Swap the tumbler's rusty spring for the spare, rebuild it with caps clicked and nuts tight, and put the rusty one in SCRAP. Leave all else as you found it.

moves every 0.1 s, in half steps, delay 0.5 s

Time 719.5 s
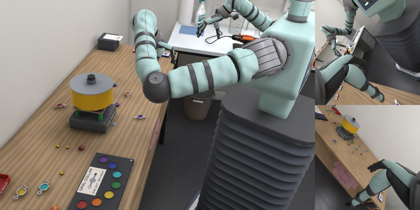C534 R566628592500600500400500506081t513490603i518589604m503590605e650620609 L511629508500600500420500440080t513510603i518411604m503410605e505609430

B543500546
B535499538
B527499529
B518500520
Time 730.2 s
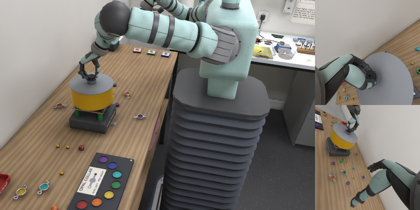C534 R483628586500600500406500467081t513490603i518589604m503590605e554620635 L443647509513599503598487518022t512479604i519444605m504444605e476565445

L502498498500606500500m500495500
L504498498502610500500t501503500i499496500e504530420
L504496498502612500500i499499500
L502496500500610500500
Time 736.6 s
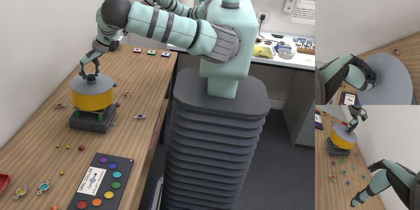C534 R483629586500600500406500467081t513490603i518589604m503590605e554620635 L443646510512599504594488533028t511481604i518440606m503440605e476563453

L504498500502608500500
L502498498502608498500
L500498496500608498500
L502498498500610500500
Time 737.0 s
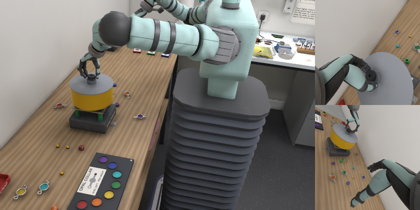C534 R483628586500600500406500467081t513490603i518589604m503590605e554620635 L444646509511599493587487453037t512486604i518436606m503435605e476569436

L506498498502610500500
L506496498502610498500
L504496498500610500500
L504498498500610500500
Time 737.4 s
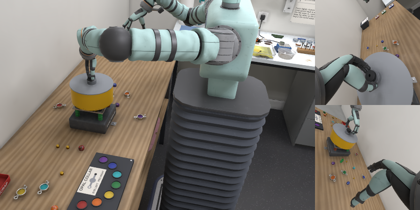C534 R483628586500600500406500467081t513490603i518589604m503590605e554620635 L444646509503599487525487404037t512486604i518436606m503436605e477577429

L504498498500610500500e491504590
L502496498498610502500
L502496496498610504500
L500496496498610502500
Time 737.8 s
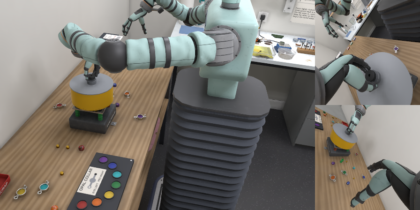C534 R483628586500600500406500467081t513490603i518589604m503590605e554620635 L444646509494599490445488418037t512486604i518436606m503436605e475588436

L500496496498610502500
L500496496498610504500
L498496496498610504500t500498500i500502500m500501500e503486520
L498496496498610502500t500495500i500506500m500505500e500478506
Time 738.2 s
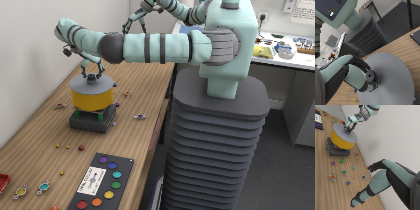C534 R483628586500600500406500467081t513490603i518589604m503590605e554620635 L444646509489599499402489487037t512486604i518436606m503436605e473591454

L500496496500610502500e497482490
L500498498500610502500t500496500i500506500m500505500
L500496498500606500500t500496500i500506500m500505500
L500496498500570500500i500501499m500505500
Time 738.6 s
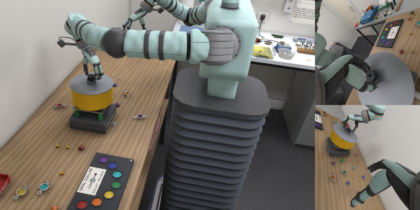C534 R483628586500600500406500467081t513490603i518589604m503590605e554620635 L443646509491599509425488565037t512486604i518436606m503436605e474591465

L500496498500526502500t500501500i500500499m500505500
L502498498t500498499i500504499m500500499
L502498498t501491498i500508499m500502499
L502498498500496500500t501487497i500510498m500503498
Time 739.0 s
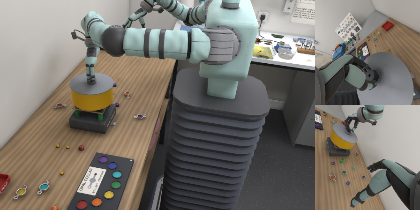C534 R483628586500600500406500467081t513490603i518589604m503590605e554620635 L443646509500599512499488599027t512481604i518441606m503442605e474588462

L502498498500462500500
L504498496500418500500
L504496498500394500500t502488497i499509497
L504496498502390500500t503486496i499510497m501504499
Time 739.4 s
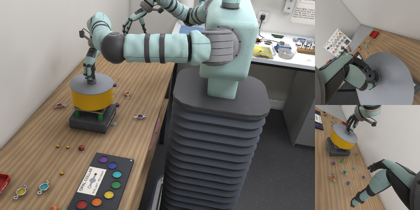C534 R483628586500600500406500467081t513490603i518589604m503590605e554620635 L443646509502599512520488597025t512481604i518443605m503444605e474592459

L504496498502390500500t503485496i499511497
L504498496500392500500t503485496i499512497
L504496498500392500500
L502498498502392500500m500504499e495520464
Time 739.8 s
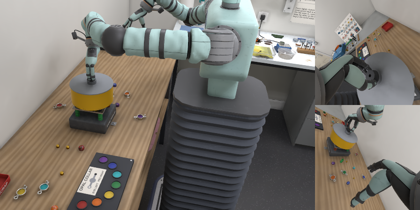C534 R483628586500600500406500467081t513490603i518589604m503590605e554620635 L443646509497599511479488597023t512480604i518444605m503445604e474588463

L502498498502392500500e494542441
L502498498500390500500e497540430
L502498498500390500500
L502498498500392502500
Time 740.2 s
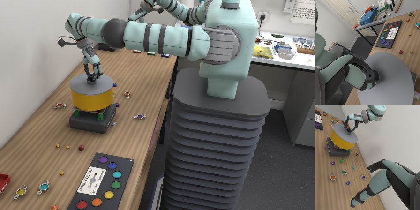C534 R483628586500600500406500467081t513490603i518589604m503590605e554620635 L444646509489599505414488549022t512479604i518444605m504445605e474584467

L502498498500392502500
L502498498502390502500
L500498496502392502500e513474431
L500498496502392502500
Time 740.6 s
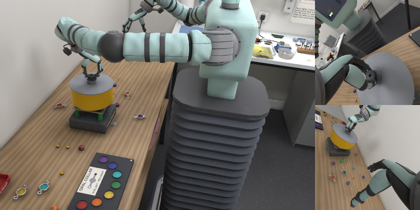C534 R483628586500600500406500467081t513490603i518589604m503590605e554620635 L444646509489599495406488467022t512479604i518444605m504445605e473590455

L500498498500390502500
L502498498500390500500
L502498498502392500500
L502498498500394502500
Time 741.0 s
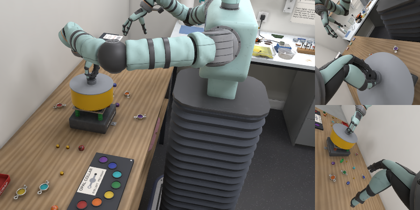C534 R483628586500600500406500467081t513490603i518589604m503590605e554620635 L444646509495599488462487408022t512479604i518444605m504445605e475589437

L504496498498392502500
L504498498500390502500
L502498498500390502500
L502496498498390502500t504487497i499510497
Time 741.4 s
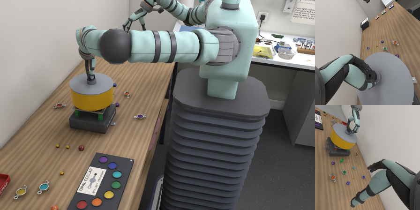C534 R483628586500600500406500467081t513490603i518589604m503590605e554620635 L443646509506599488543487411022t512479604i518444605m504445605e477578429

L502496498496392502500t502494499i500504499m500501500e496472588
L502496498496396500500t500501500i500499500m500499500
L504496498498428502500i500499500
L504496498498476502500t500501500i500498500m500498500
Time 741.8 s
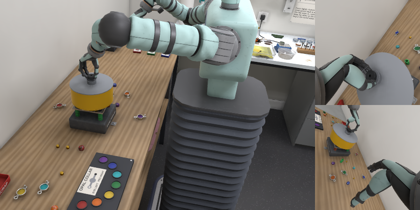C534 R483628586500600500406500467081t513490603i518589604m503590605e554620635 L443646509513599498595487472022t511479604i518444605m504445605e477569435

L502498498498534500500t500502500i500498500m500498500
L502498498498582500500t500504500i500495500m500496500
L504498496500604500500t501504500i500494500m500494500e500524422
L504498496500610500500
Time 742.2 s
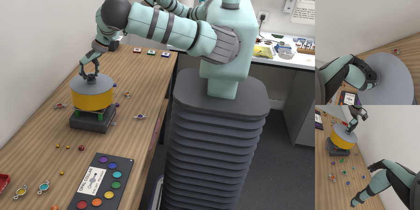C534 R483628586500600500406500467081t513490603i518589604m503590605e554620635 L443646509511599507587487548025t511481604i518443606m503443605e476564452

L504498498500612500500
L502498500500612500500
L502498498502610500500
L502498498502610500500
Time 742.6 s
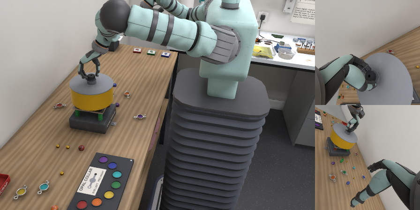C534 R483628586500600500406500467081t513490603i518589604m503590605e554620635 L443646510513599502598487516032t511483604i518439606m503439605e475565449

L502496498502610500500m500501500
L502496498502610500500i499501500
L504498498502610500500
L506498498500610500500
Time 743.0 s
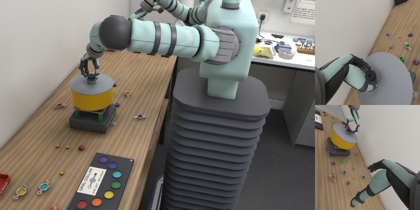C534 R483628586500600500406500467081t513490603i518589604m503590605e554620635 L444646509510599491576486437037t512485604i518435606m503435605e477571433

L506498498500610500500
L504498498500612500500
L504498498500612500500
L504498498498610500500e491502592
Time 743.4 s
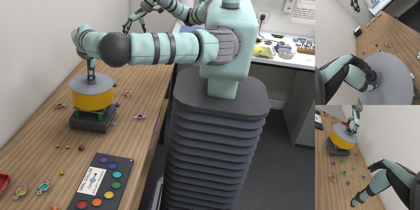C534 R483628586500600500406500467081t513490603i518589604m503590605e554620635 L444646509501599487504487401037t512485604i518436606m503436605e477580429

L502496496498610502500
L502496496498610502500
L500496496498610502500
L500496496498610502500
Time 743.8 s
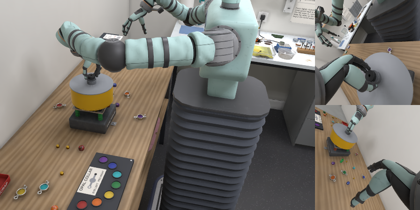C534 R483628586500600500406500467081t513490603i518589604m503590605e554620635 L444646509491599492428488431036t512485604i517436606m503436605e474590440

L500496496498608504500
L498496496498610504500t501499501i500503500m500502500e503486520
L498496496500610502500t501495501i500506500m500505500e500476504
L500496496500610502500t500495500i500506500m500505500e497482490
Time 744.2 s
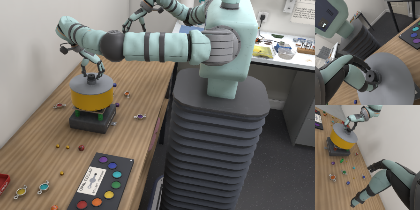C534 R483628586500600500406500467081t513490603i518589604m503590605e554620635 L444646509489599502401489508036t512485604i517436606m503436605e473591458

L500496498500610502500t500494500i500506500m500505500
L500496498500606500500t500495500i500507500m500505500
L500498498500570500500t500495500i500502500m500505500
L500498498500526502500t500497499i500505498m500501499
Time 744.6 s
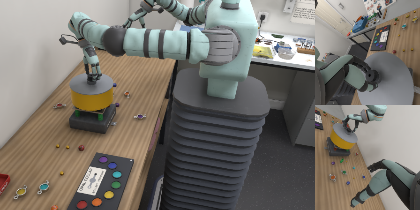C534 R483628586500600500406500467081t513490603i518589604m503590605e554620635 L443646509493599510440488579035t512485605i517438606m503437605e474590466

Lt501490497i500509497m500502498
Lt501484495i500512496m500503498
L502496500500496500500t501483495i500513497m500504499
L502496498500462500500
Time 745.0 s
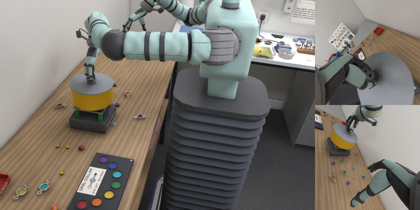C534 R483628586500600500406500467081t513490603i518589604m503590605e554620635 L443646509502599512515488598024t513480605i517442606m503443606e474591460

L504498496500418500500m501505499
L504496498500394500500t503484496m501504499
L504496498502390500500t504484496i499512496
L504496496502390500500
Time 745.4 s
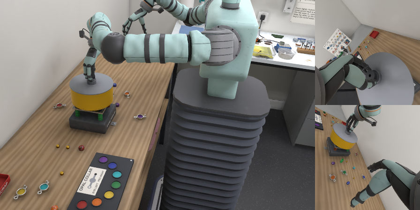C534 R483628586500600500406500467081t513490603i518589604m503590605e554620635 L443646509502599512520488597022t512478604i518443606m503444605e474593458

L504496496500392500500
L502496498500392500500
L504498498502392500500t505484495e495520464
L504498498502392500500e494544439
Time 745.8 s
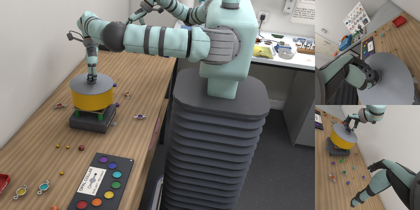C534 R483628586500600500406500467081t513490603i518589604m503590605e554620635 L443646509495599511459488590021t511478604i518443606m504444605e474586465

L502498496500390500500e497542430
L502496496500390500500
L502496498502392502500
L502496498502392502500
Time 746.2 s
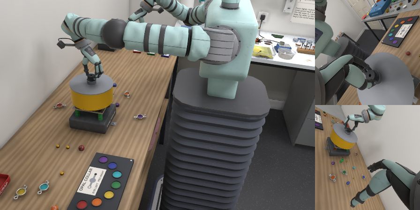C534 R483628586500600500406500467081t513490603i518589604m503590605e554620635 L443646509488599503405488530021t511478604i518444606m504445605e474584466

L502496496502390502500
L502496496502390502500t505483496m500503499e513474429
L502496498502392502500
L502496498502392502500
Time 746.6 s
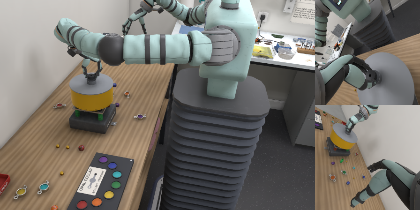C534 R483628586500600500406500467081t513490603i518589604m503590605e554620635 L443646509490599493415488449021t512479604i518444605m504445605e473590451

L502496498502390502500
L504496498500392500500
L504496498500394500500
L504496498500392502500
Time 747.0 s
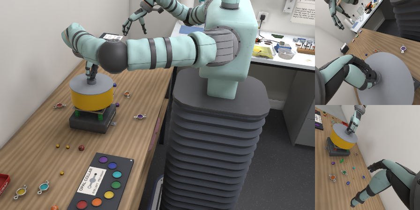C534 R483628586500600500406500467081t513490603i518589604m503590605e554620635 L443646509498599487482487403021t512478604i518444605m504445605e476587434

L504496500500390502500t506484495
L504496500500390502500e491468568
L504496500498392502500t505486496i499511497m500503499
L502496500498392502500t501494499i499505499m500501500
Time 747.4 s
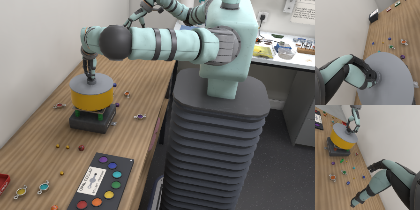C534 R483628586500600500406500467081t513490603i518589604m503590605e554620635 L443646509509599490560487421021t512478605i518443606m504445605e478575429

L502496500498394502500t499500500i500499500m500499500
L502496500498430502500t500501500
Lt501501500i500498500m500498500
L502498498498534500500t501502500i500498500m500498500
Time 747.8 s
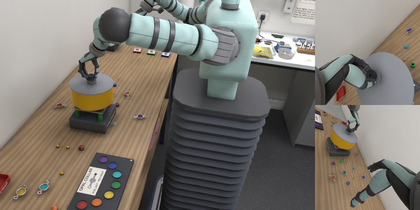C534 R483629585500600500406500467081t513490603i518589604m503590605e554621635 L443646509513599500599487493021t513478604i518443605m504445605e476568439

L502498498498582500500t501504500i500496500m500496500
L504498498500604500500t500505500i500495500m500493500
L504496498500610500500t500504500e504528416
L504496498500612500500m500497500
